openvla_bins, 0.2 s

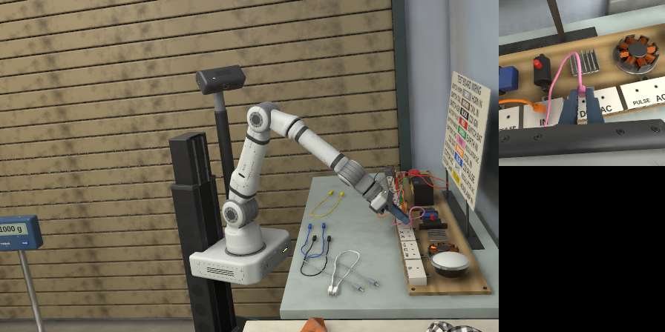R 498 170 1653, 76 65 -6, -31 28 -91, 11. Base. Camera 1534, -12 -96 -25

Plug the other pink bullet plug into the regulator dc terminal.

126 128 129 128 128 128 0 128 128 128
